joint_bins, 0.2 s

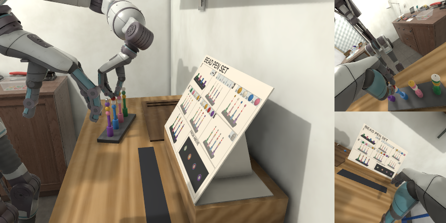R joints 67 85 -75 136 -136 60 -118, 489 -348 288, 0 0 -100, 100 0 0, 119, tips 21 -14 152, 30 130 154, 6 130 155. L joints 87 41 -103 101 114 -85 -115, 486 139 177, 0 -1 -100, 99 17 0, 0, tips 22 -47 153, 34 -69 155, 9 -67 154. Torso joints 565. Base. Camera 720 -845 482, -1 93 -37, 100 1 -1

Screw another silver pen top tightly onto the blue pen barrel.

128 128 128 128 128 128 128 255 128 128 128 128 128 128 128 128 128 133 114 120 131 109 102 80 0 128 128 128 128 128 128 128 128 128 128 128 128 128
